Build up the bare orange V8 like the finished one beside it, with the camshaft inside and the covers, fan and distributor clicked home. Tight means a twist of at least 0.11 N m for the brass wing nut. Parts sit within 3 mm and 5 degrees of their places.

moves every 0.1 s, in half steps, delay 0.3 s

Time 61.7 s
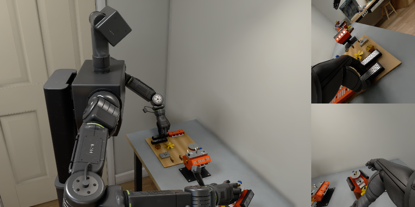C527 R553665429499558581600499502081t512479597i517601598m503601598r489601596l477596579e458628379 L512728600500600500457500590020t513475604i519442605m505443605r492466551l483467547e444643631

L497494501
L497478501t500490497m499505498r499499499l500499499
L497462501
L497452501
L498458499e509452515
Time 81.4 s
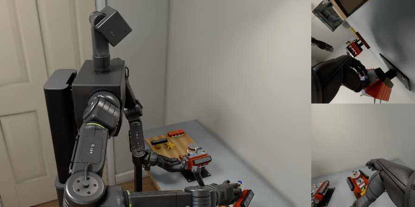C527 R553665429499558581600499502081t512479597i517601598m503601598r489601596l477596579e458628379 L534713518592507539460501592015t513473603i519446605m505445605r491466554l482467549e472682591

L506500505t500504501i500498501m500499501r500500501l500500501
L516498509500500496500
L521498512
L527498514t500502501
L530500516m500498501
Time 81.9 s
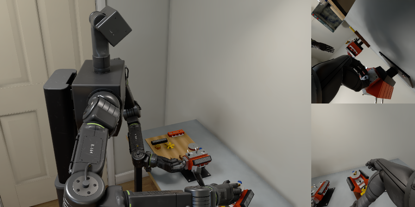C527 R553665429499558581600499502081t512479597i517601598m503601598r489601596l477596579e458628379 L534713518592500540460501592014t513473604i520447605m505447605r492466555l482467550e470684589

L532500516
Li500498501
L532500516t499503502
Li501498501
Li501497501m500497501
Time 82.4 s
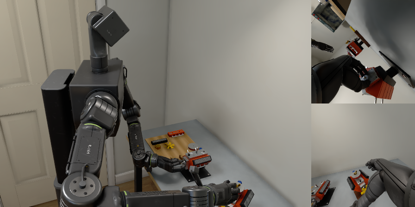C527 R551664428499558582600499502081t512479597i517601598m503601598r489601596l477596579e458627379 L535713518592500540460502592014t513474604i520447605m505447605r491466555l482467550e471683590

hold
L507504503499500502500
Lt499505502
Lt499505501
Lt501505501
Lt502505501i500501500
L508498508m500500501
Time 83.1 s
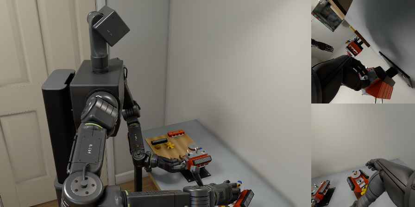C527 R552665429499558581600499502081t512479597i517601598m503601598r489601596l477596579e458627379 L535714518592501540460502592016t511474605i520445606m505445605r491466555l482467550e470684589

L506498507t503505500m501500500
L505498504t503505501
L503500503
L499500502m500501500
Lm499501500
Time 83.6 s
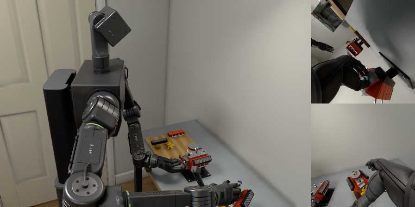C527 R552665429499558581600499502081t512479597i517601598m503601598r489601596l477596579e458628379 L535713518592501540460502592017t511475605i520445606m505445606r491466555l482467550e470684589

L499498502t502504500
L497496501501500498500t500499499
L495496502t499498499
L495498502502500496500t499497500
L489498500t499498500
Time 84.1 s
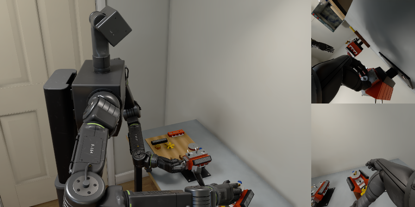C527 R553665429499558581600499502081t512479597i517601598m503601598r489601596l477596579e458628379 L535714518592501540460502592020t514479606i520446606m505446605r491466555l482467550e470684589

L478498495
L464498486e471510491
L452500481e458514486
L448500479e453514483
L451500482e452512485
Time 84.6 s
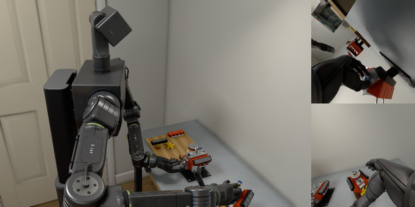C527 R553665429499558581600499502081t512479597i517601598m503601598r489601596l477596579e458628379 L533713517592499540460502592018t513476605i520446606m505446605r491466555l482467550e469684589

L464500488e459508488
L479500493500500500500e473506492
hold
hold
hold
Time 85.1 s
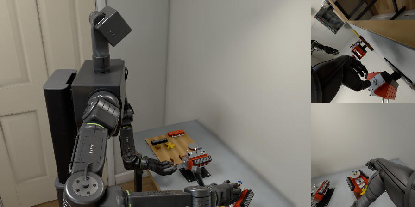C527 R552665429499558581600499502081t512479597i517601598m503601598r489601596l477596579e458628379 L523713513592499540460502592018t513476605i520446606m505446605r491466555l482467550e460687586

hold
Lt500505501i500493501m500497501r500500501
Lt500522501i500474499m500483501r500500510l501501503
Lt499541495i500460493m500462496r498482534l500496523
Lt499546486i498456486m499452487r497447540l496469538
Lt499536483i497471487m498460484r496425521l491435523
